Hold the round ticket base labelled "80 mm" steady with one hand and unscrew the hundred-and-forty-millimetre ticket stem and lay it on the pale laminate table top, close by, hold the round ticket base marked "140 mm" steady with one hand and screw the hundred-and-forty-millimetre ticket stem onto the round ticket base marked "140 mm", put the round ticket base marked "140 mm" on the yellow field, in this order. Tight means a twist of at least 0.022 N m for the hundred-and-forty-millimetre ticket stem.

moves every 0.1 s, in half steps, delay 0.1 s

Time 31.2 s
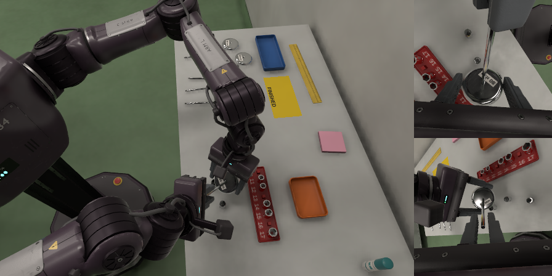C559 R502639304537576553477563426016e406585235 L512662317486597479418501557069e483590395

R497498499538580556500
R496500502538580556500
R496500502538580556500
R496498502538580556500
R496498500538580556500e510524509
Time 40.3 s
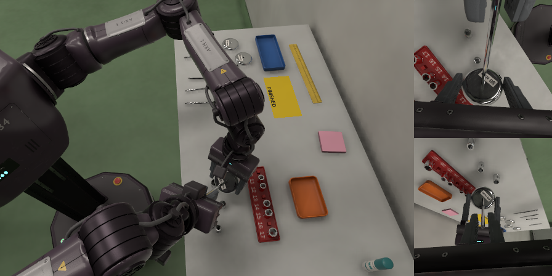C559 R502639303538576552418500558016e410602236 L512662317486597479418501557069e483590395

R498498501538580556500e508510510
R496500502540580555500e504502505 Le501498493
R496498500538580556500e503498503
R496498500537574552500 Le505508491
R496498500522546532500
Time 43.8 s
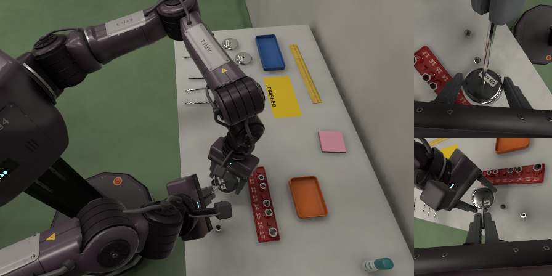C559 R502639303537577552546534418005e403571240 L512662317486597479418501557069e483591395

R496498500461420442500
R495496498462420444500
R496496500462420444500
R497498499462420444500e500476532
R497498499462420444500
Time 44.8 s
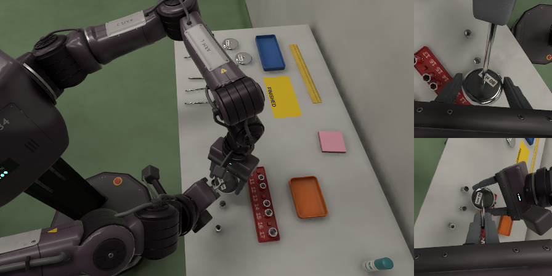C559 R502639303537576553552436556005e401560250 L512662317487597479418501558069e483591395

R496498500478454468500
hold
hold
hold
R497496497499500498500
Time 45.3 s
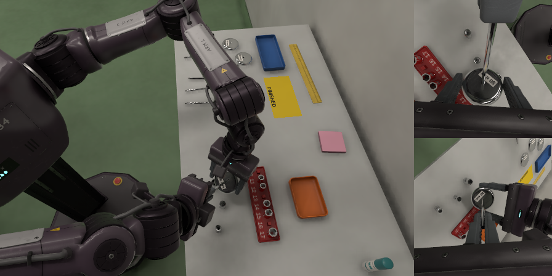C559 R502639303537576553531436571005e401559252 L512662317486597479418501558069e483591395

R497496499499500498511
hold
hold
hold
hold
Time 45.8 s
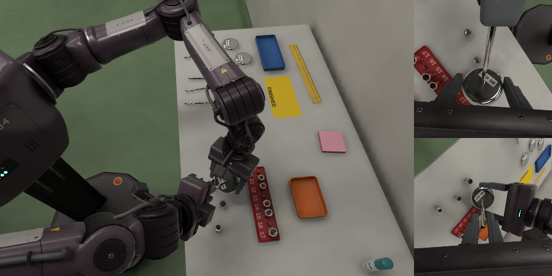C559 R502638303538576552530436571016e401559252 L512662317486597479418501557069e483591395

hold
R496500500503506503500
R496500500516534524500
R496498500532564545500
R497498499537578554500
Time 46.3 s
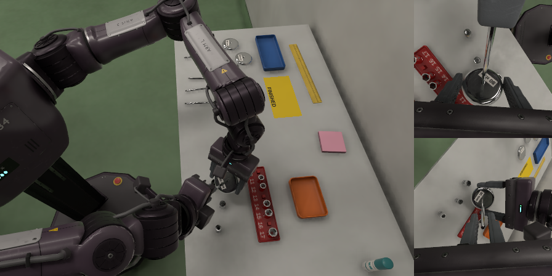C559 R502639303538576553557436551016e401561249 L512662317486597479418501557069e483591395

R497498499538580556500
R496498502538580556500
R496498500538580556500
R496498500538580556500
R497498499538580556500
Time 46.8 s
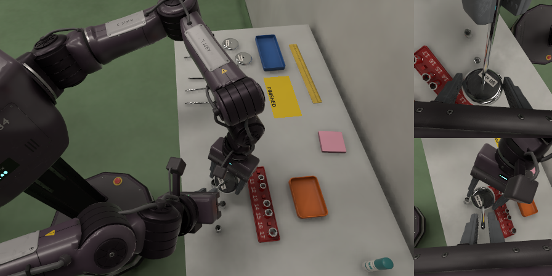C559 R502639303537577552592475470016e402568241 L512662317486597479418501557069e483591395

R497500499538580556500
R497498499538580556500
R496498502538580556500
R496498502538580556500
R497498499537580554500
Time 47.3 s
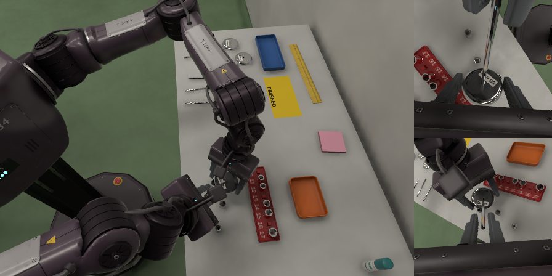C559 R502639303537577553541538417016e404578237 L512662317486597479418501557069e483591395

R496498500537580554500
R496498500538580556500
R496498500538580556500e512530502
R496500502538580556500
R496498502538580556500
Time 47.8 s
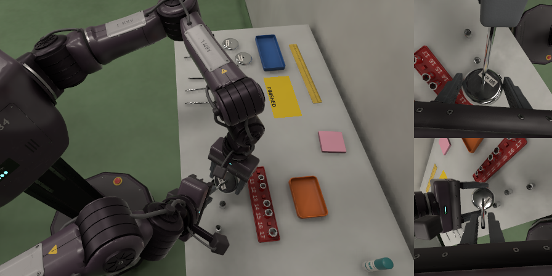C559 R502639303537576553451564441016e406587235 L512662317486597479418501557069e483591395

R496498500538580556500
R497498499538580556500
R497500499538580556500
R496500502538580556500
R496498502538580556500
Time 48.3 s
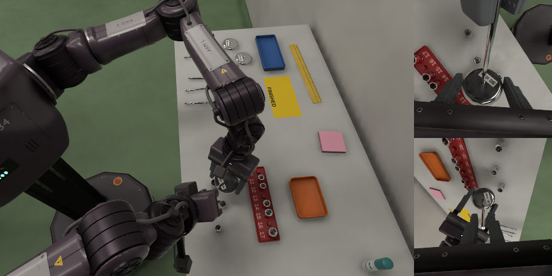C559 R502639303538576552407531521016e409597235 L512662317486597479418501557069e483591395

R496498502538580556500e510526509
R496498500538580556500
R496498500538580556500
R496500500540580555500e504512505
R496500500540580555500e501502502
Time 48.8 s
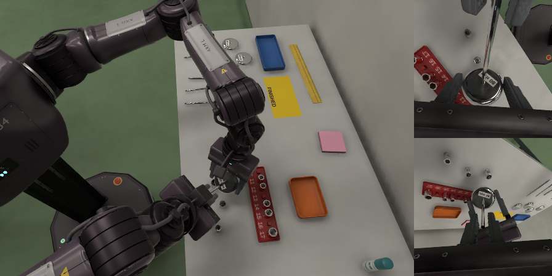C559 R502639304538576553450469581016e410603237 L512662317486597480418500557069e483590395

R497498499538580556500e502498506 Le502502490
R496500502537574552500
R496496502522544532500
R496496500507516512500 L497492499500500500500
hold
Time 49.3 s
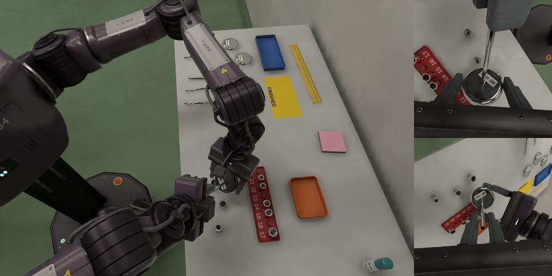C559 R502639304537577552510441580016e411605238 L512662317486597480418500557069e483590395

hold
L497498499
hold
R497498499499500498484
hold
hold
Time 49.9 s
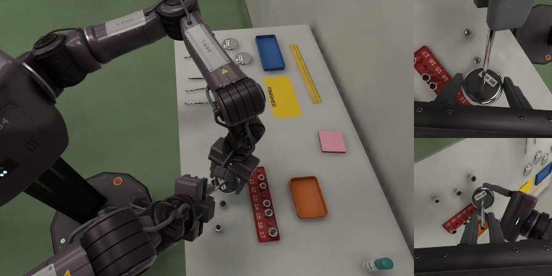C559 R502639303538577552509441580016e411605238 L512662317486597480418500557069e483590395

hold
hold
hold
hold
hold
R496498500493480488500
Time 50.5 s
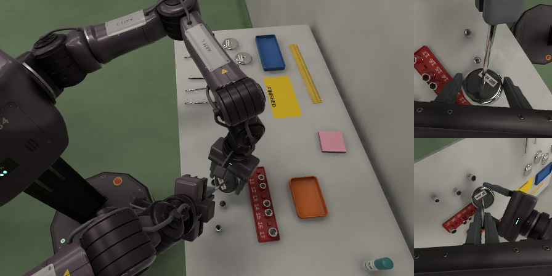C559 R502639303538577552509441580005e411605237 L512662317486597480418500557069e483590395

R496498500477448464500
R496498500466428449500
R496496500462420444500e497468497
R496496500459420443500
R496496500461420442500
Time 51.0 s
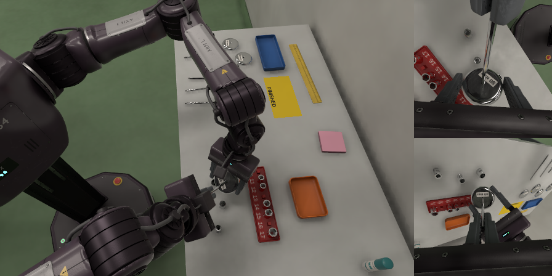C559 R502639303537576553444473579005e409598236 L512662317486597480418500557069e483590395

R496498500462420444500
R496498500462420444500e494464500
R495496498461420442500
R495496498461420442500
R496496500462420444500
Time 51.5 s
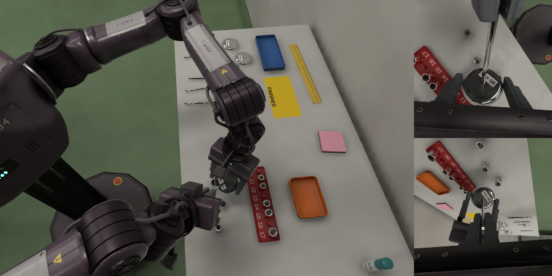C559 R502639303537576553408535514005e407590235 L512662317486597479418501558069e483590395

R496498500460422445500
R496498500461422442500
R496498500461420442500e493462509
R497496497461420442500
R495496498461420442500
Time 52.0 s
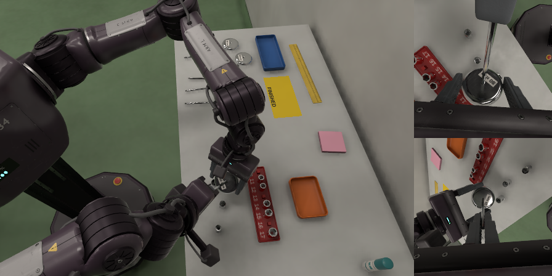C559 R502639303537576553457564437005e404579236 L512662317486597479418501558069e483590395

R496496500461422442500
R497496499462422444500
R497496499462420444500
R496498500461420442500
R496498500461420442500
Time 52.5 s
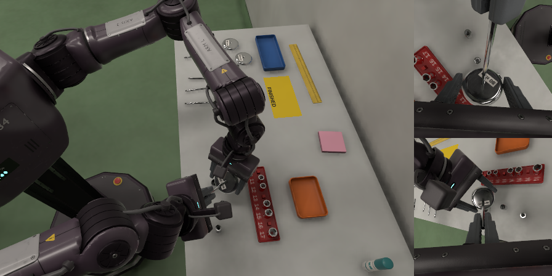C559 R502639303537577552546534418005e402571240 L512662317486597479418500558069e483590395

R496496500462420444500
R496496500462420444500e499470529
R496496500462420444500
R495498498462422444500
R497498497462420444500e502488521
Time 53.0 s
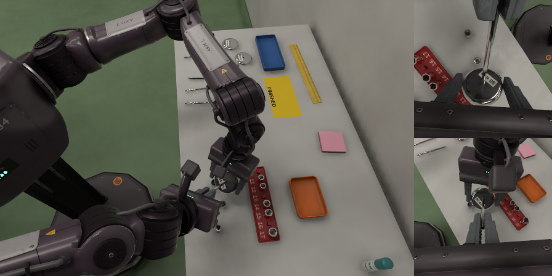C559 R502638303537576553593471476005e401562247 L512662317486597479418501558069e483590395

R497498497462420444500e505498511
R497496499461420442500
R497496499461422442500
R496496500461422442500
R496496500469438457500
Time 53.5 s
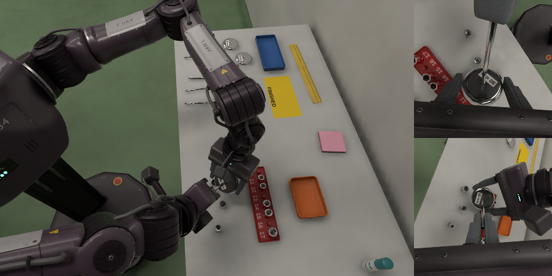C559 R502639303538576553552436556005e401558253 L512662317486597479418501558069e483590395

R496496500485472480500
R497498497498494494500
R497498497
hold
hold
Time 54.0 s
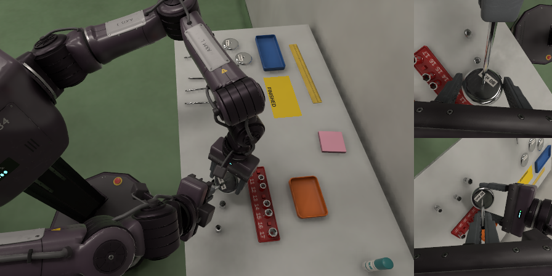C559 R502639303537576553530436571005e401558254 L512662317486597480418500558069e483590395

hold
hold
R497496499
hold
hold
R496496500500500500511
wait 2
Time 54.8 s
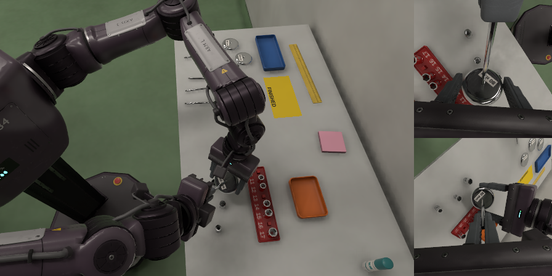C559 R502638303537577553530437571005e401558254 L512662317486597479418500557069e483590395

hold
hold
hold
R497498499503506503500
R497498499516534524500
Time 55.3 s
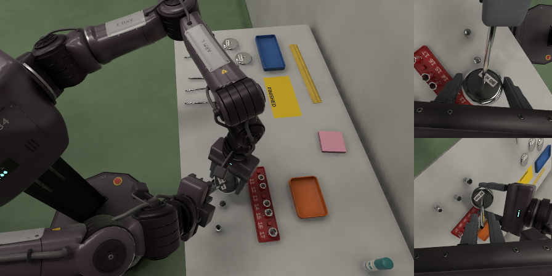C559 R502638303537576553531436571016e401558254 L512662317486597480418500557069e483590395

R496500500531564543500
R496500500537578554500
R496498500538580556500
R497498499538580556500
R497498499538580556500
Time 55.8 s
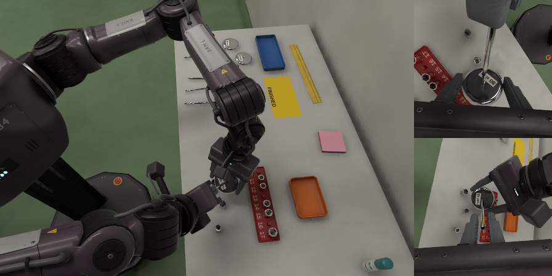C559 R502638303538576553585449512016e401563246 L512662317486597480418500557069e483590395

R497498499538580556500
R496498500538580556500
R496498500538580556500
R496498500538580556500
R497498499538580556500
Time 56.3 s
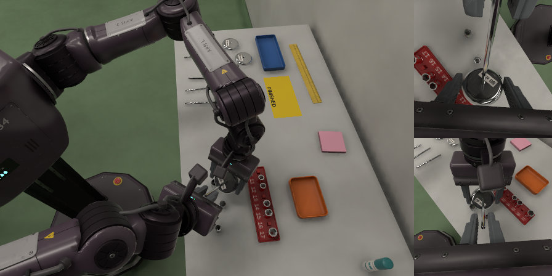C559 R502638303537576553576507435016e403572239 L512662317486597480418500557069e483590395

R498498501538580556500
R496500502538580556500
R496498500538580556500
R497498499538580556500
R497498499538580556500
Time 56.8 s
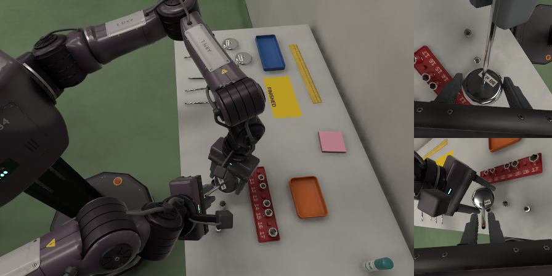C559 R502638303537576553495558419016e405582236 L512662317486597480418500557069e483590395

R496498502538580556500
R496498500538580556500
R496500500538578556500
R496500502538578556500
R496498502536580556500e513526510
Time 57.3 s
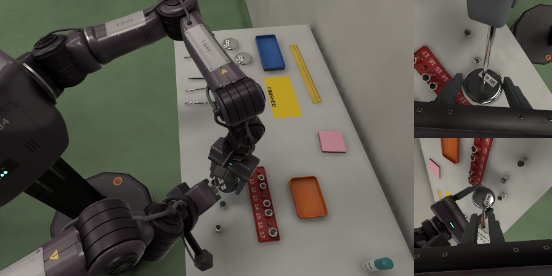C559 R502638303537576553419555478016e407592235 L512662317486597480418500557069e483590395

R496498500536580556500
R497498499538580556500
R496498500540580555500
R496498502538580556500
R496500500538580556500
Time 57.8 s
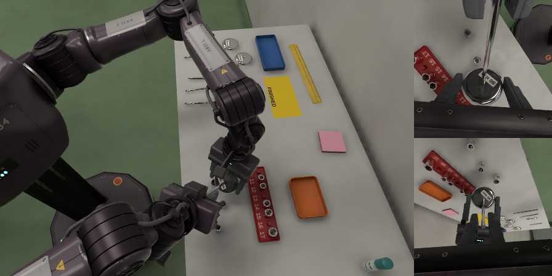C559 R502638303538576553418500558016e410600236 L512662317486597480418500557069e483590395

R496500500538580556500e508522510
R496498500538580556500e505506507
R496498502538580556500e504498505
R496498502537574552500e503498503
R496498500522546532500
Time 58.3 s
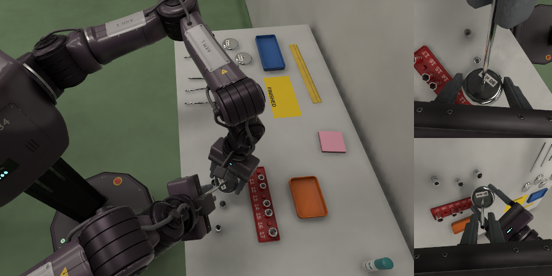C559 R502638303538576552493446584016e410603237 L512662317486597480418500557069e483590395

hold
hold
R497498499502500499500
hold
R496498500500500500484
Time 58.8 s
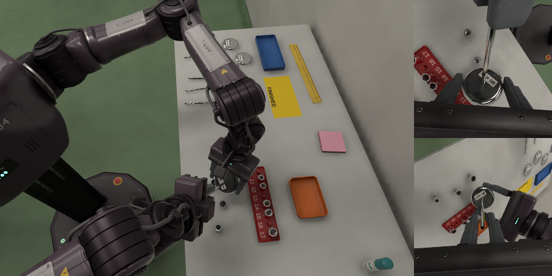C559 R502639303538576553509440580016e410603237 L512662317486597480418500557069e483590395

hold
hold
hold
hold
hold
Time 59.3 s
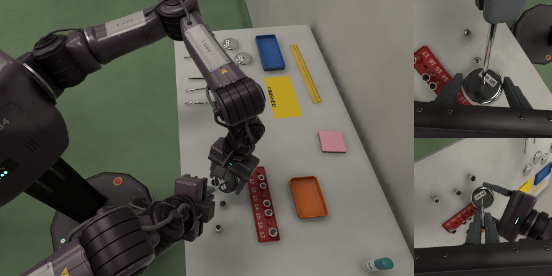C559 R502638303538576552509441580005e410603237 L512662317486597480418500557069e483590395

R496498500498494494500
R496498500484466476500
R496498500468436455500
R496498500463422446500
R496496500462420444500e495466498
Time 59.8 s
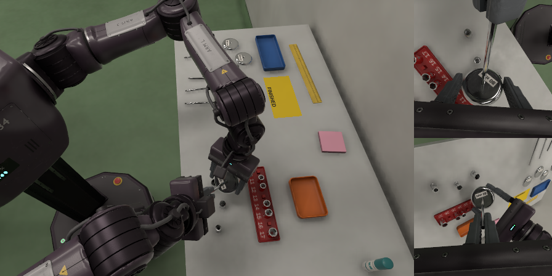C559 R502639303538576552469457585005e410600236 L512662317486597480418500558069e483590395

R497496499462420444500
R497496499461420442500
R496496500461420442500
R496498500462420444500
R496496500462420444500e493462503
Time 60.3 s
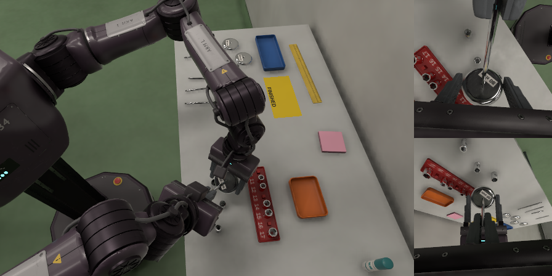C559 R502638303537576553410517539005e407591235 L512662317486597479418500558069e483590395

R495498498461420442500
R495496498461420442500
R497498497462420444500
R497496499461420442500
R497496499461422442500
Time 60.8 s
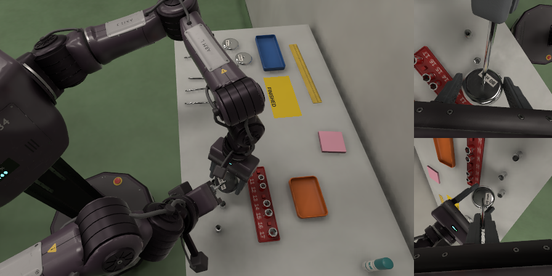C559 R502638303537576553434562457005e405581236 L512662317486597479418500557069e483590395

R496496500461422442500
R496496500461420442500e493464516
R496496500462420444500
R497496499464420444500
R497498499463420442500
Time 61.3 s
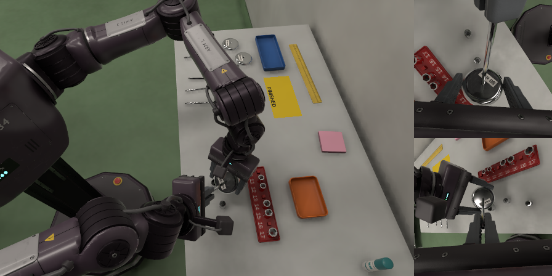C559 R502638303537577552520548415005e403571240 L512662317486597479418500558069e483590395

R496498500463422442500
R496496500462422444500
R496496500462420444500
R497498499462420444500e500474530
R497498497462420444500
